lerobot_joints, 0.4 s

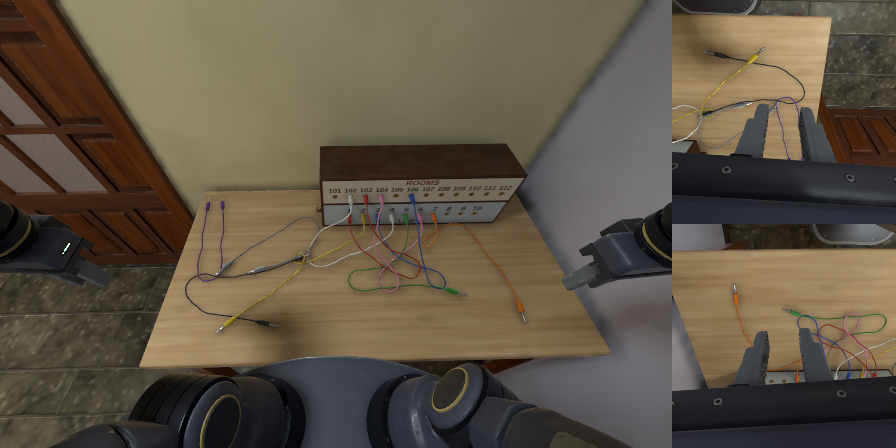R joints 38 -24 6 109 -11 79 -39, 237 -388 383, 11 1 -99, -10 99 0, 28. L joints -6 -26 -19 109 -26 86 -16, 240 391 384, 10 -1 -99, 4 100 -1, 29. Torso joints 586. Base. Head 0 52. Camera 46 2 773, 61 0 -79, 0 -100 0
{"right_j1.pos": 38.2, "right_j2.pos": -24.4, "right_j3.pos": 6.1, "right_j4.pos": 109.4, "right_j5.pos": -10.6, "right_j6.pos": 79.2, "right_j7.pos": -38.8, "right_grip.pos": 26, "left_j1.pos": -5.9, "left_j2.pos": -25.9, "left_j3.pos": -18.8, "left_j4.pos": 108.7, "left_j5.pos": -25.8, "left_j6.pos": 85.8, "left_j7.pos": -15.8, "left_grip.pos": 26, "t1.pos": 586.4, "forward.pos": 0.0, "left.pos": 0.0, "turn_left.pos": 0.0, "pan.pos": 0.1, "tilt.pos": 52.1}

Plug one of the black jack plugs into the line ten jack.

{"right_j1.pos": 38.3, "right_j2.pos": -24.1, "right_j3.pos": 5.8, "right_j4.pos": 109.2, "right_j5.pos": -10.5, "right_j6.pos": 79.1, "right_j7.pos": -39.1, "right_grip.pos": 26, "left_j1.pos": -5.9, "left_j2.pos": -26.1, "left_j3.pos": -18.2, "left_j4.pos": 108.9, "left_j5.pos": -25.8, "left_j6.pos": 86.0, "left_j7.pos": -15.3, "left_grip.pos": 26, "t1.pos": 586.4, "forward.pos": 1.9, "left.pos": 48.8, "turn_left.pos": 0.0, "pan.pos": 0.1, "tilt.pos": 52.1}
